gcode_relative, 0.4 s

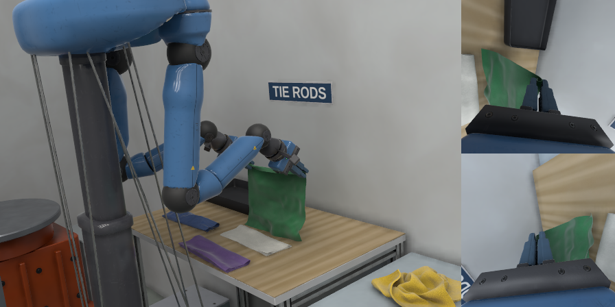R 473 -193 1099, 75 -1 -66, -66 0 -75, 7. L 474 77 1088, 75 0 -67, 67 -1 75, 10. Base. Camera -685 -1379 1544, 58 78 -22, 79 -61 -9

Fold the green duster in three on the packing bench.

T1 G91 G1 X38.8 Y0.2 Z-32.7 A0.0 B4.6 C0.1 S4.5
T2 G91 G1 X36.7 Y0.0 Z-31.2 A-0.3 B5.0 C0.1 S4.8
